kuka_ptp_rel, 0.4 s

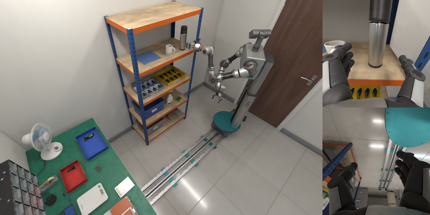R joints 37 13 -115 74 -156 44 125, 263 -46 599, 15 16 -98, -91 41 -7, 93, tips 0 -56 145, 23 54 147, 0 55 147, -23 55 147. L joints 56 3 -13 110 28 -71 94, 735 127 1492, 84 -54 2, -54 -84 0, 113, tips 0 66 145, 23 -64 147, 0 -64 147, -23 -64 146. Torso joints 843. Base. Camera 460 1837 2237, 24 -64 -72, -94 -34 -2

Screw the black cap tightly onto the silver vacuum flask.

END
